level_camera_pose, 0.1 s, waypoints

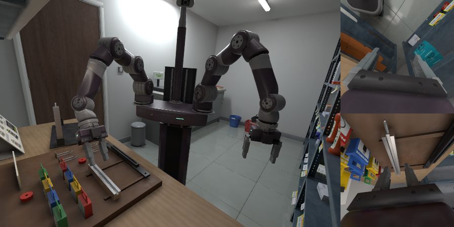R -241 340 498, 40 83 -39, 65 4 76, 40. L 380 315 549, 0 100 0, 97 0 -24, 94. Base. Camera 438, 2 28 96, 100 -7 0
R440585374540583461565504576040 L595579387500600500597500476094 B500500500

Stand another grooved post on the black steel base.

R441585371541583461567501574040
